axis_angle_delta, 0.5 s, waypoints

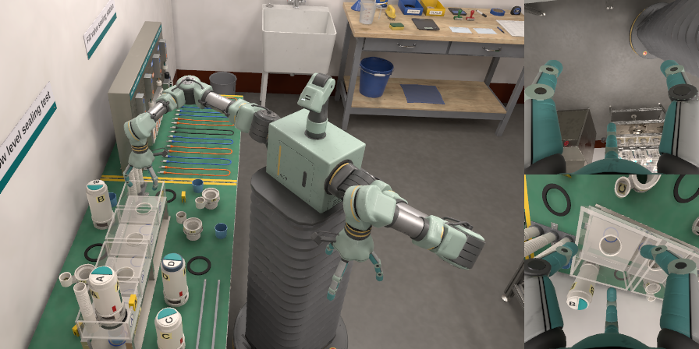R 390 -506 271, 0 0 -100, 77 64 0, 97, tips 0 -62 147, 47 27 147, -47 27 147. L 304 399 526, 0 0 -100, -26 -97 0, 142, tips 0 82 147, 71 -41 147, -71 -41 147. Base. Camera 988 811 1447, -53 -57 -63, -76 65 5

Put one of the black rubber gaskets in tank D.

right position: -4.8 -2.9 -1.2; rotation: 0.16 0.34 -0.93 5.6; gripper: 7.0; thumb: 0.0 1.9 -0.4; index: -1.3 -0.8 -0.7; middle: 1.3 -0.8 -0.7
left position: 0.0 0.0 0.0; rotation: -0.99 -0.10 -0.03 0.1
